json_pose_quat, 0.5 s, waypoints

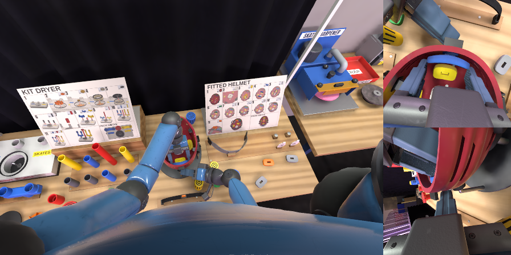R 334 -6 114, 36 82 -45, 10 -51 -85, 0. L 394 4 118, -41 -6 -91, -7 100 -3, 71. Base. Head -8 61. Camera 95 -9 964, 48 -7 -88, -14 -99 0
{"right": {"position": [0.334, -0.006, 0.114], "rotation": [0.491, -0.850, 0.050, -0.185], "gripper": 0.000}, "left": {"position": [0.394, 0.004, 0.118], "rotation": [0.212, 0.031, -0.976, 0.022], "gripper": 0.071}, "base": [0.000, 0.000, 0.000], "head": [-0.140, 1.068]}

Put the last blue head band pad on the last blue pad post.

{"right": {"rotation": [0.491, -0.849, 0.049, -0.186]}, "left": {"position": [0.400, 0.005, 0.118], "rotation": [0.212, 0.033, -0.977, 0.018], "gripper": 0.086}, "base": [0.000, 0.000, 0.001], "head": [-0.139, 1.068]}
